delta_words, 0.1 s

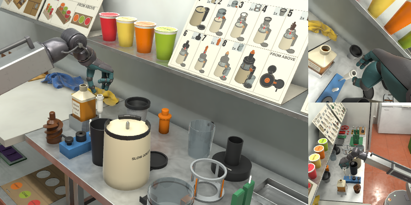R -176 492 1188, 1 100 0, 70 -1 72, 34, tips 15 23 122, 24 72 123, 6 72 123, -8 31 78, -18 33 70. Base. Camera 711, 2 41 91, 100 -6 0

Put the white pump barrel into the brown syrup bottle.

R down 14 tipaway 0 open 1t500500500i500500500m500500500r500500500l500500500 B500500500
